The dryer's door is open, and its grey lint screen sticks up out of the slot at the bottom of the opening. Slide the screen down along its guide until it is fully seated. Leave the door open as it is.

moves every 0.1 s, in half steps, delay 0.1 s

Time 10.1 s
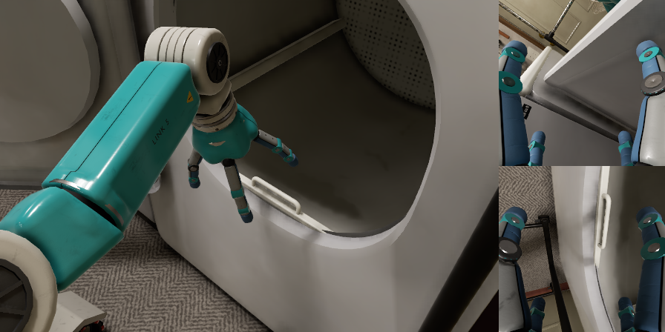C542 R498606363527594522596472502126t500427623i573500623m500573623r427500623e452566286 L377515437567507426426513434126t500573623i573500623m500427623r427500623e300561446

hold
hold
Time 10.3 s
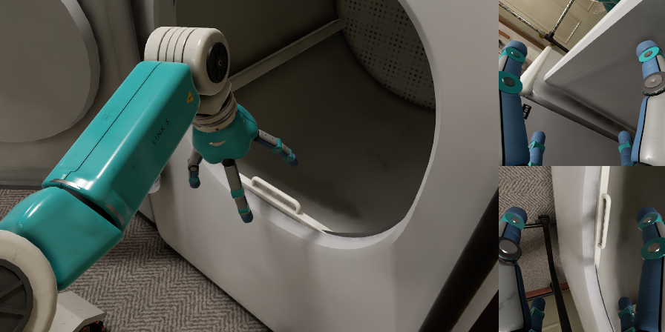C542 R498606363527594522596472502126t500427623i573500623m500573623r427500623e452566286 L377515437567507426426513434126t500573623i573500623m500427623r427500623e300561446

done
